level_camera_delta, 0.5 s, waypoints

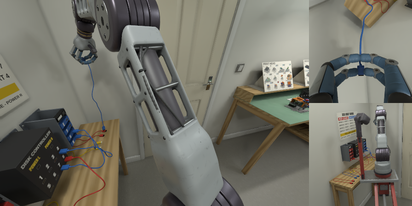R -395 118 656, -43 85 30, -58 0 -81, 0, tips 19 -7 130, 18 5 130, -18 14 130, -18 -14 130. Base. Camera 1414, 0 51 86, 100 0 0

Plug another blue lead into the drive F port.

R458513507503460508501t499516488i500474479m500474482r500526482
